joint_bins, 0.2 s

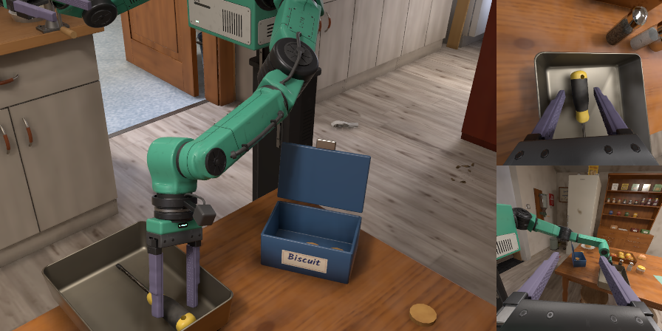R joints 59 29 -23 79 130 -93 125, 481 -27 370, -30 95 -10, 95 30 0, 80. L joints 59 42 -46 36 -138 62 85, 606 458 33, 31 34 -89, 95 -1 33, 56. Torso joints 722. Camera 933 982 663, -58 -63 -53, -74 68 0

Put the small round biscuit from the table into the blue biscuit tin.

128 128 128 128 128 128 128 255 128 128 128 128 128 128 128 180 128
